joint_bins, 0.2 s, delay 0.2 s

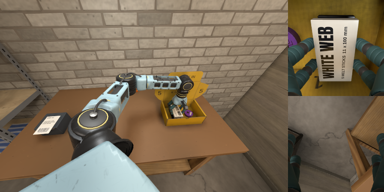R joints 76 57 -70 135 90 -101 -14, 338 -167 1005, -1 0 -100, 0 100 0, 112, tips 19 -66 131, 19 66 131, -19 66 131, -19 -66 131. L joints 76 53 -80 86 82 -88 3, 525 295 920, 0 0 -100, -86 50 0, 52, tips 19 33 131, 19 -36 131, -19 -35 131, -19 33 131. Torso joints 712. Base. Head 55 41. Camera 103 70 1421, 43 62 -66, 82 -58 0

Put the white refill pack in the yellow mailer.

128 128 128 128 128 128 128 255 128 128 128 128 128 128 128 128 128 128 128 128 128 128 128 128 128 128 128 87 128 128 128 128 128 128 128 128 128 128 128 128 128 128 128 128 128 128
